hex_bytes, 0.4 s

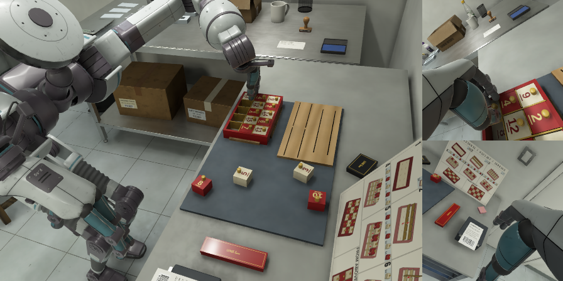R -258 482 345, -1 100 0, 93 1 -36, 119, tips 21 -14 152, 30 130 154, 6 130 155. L 87 700 1080, 0 100 0, -22 0 -98, 19, tips 21 -37 153, 34 -76 154, 9 -75 154. Base. Camera 765, -6 65 76, 100 9 0

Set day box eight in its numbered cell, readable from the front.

8008008008008008000008008008008008008008008008007CA92C6CC7FE8008E3E0A7FE7D18047FF80D7FE8007FE80D800800800
